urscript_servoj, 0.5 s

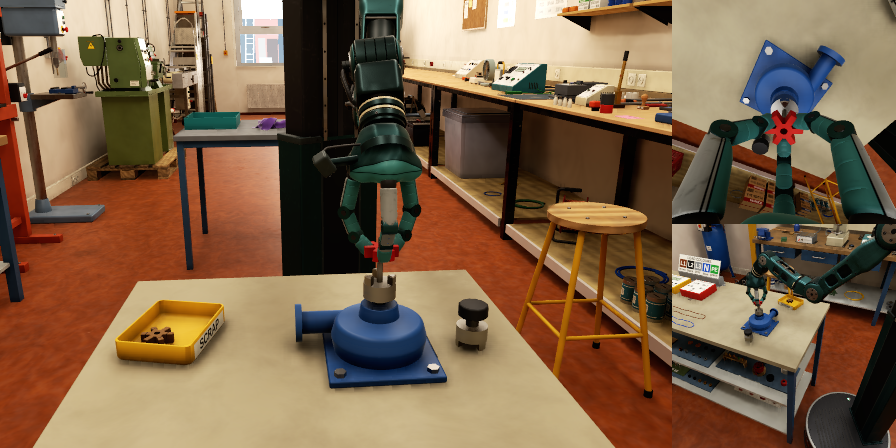R joints 40 35 79 7 -75 170, 511 -341 158, 0 0 -100, -87 49 0, 23, tips 0 -20 152, 17 10 152, -17 10 152. Torso joints 774. Base. Camera 1070 -798 403, -79 54 -29, 57 82 0
servoj([0.6909, 0.6189, 1.3819, 0.1160, -1.3110, 2.9755])
rq_move(216)
set_thumb([0.000, -0.020, 0.152])
set_index([0.017, 0.010, 0.152])
set_middle([-0.017, 0.010, 0.152])
set_torso([0.774])
set_base([0.000, 0.000, 0.0000])

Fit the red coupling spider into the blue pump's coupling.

servoj([0.6935, 0.6111, 1.3553, 0.1189, -1.2773, 2.9686])
rq_move(242)
set_thumb([0.000, -0.009, 0.148])
set_index([0.006, 0.003, 0.146])
set_middle([-0.006, 0.004, 0.146])
set_base([0.000, 0.000, 0.0002])
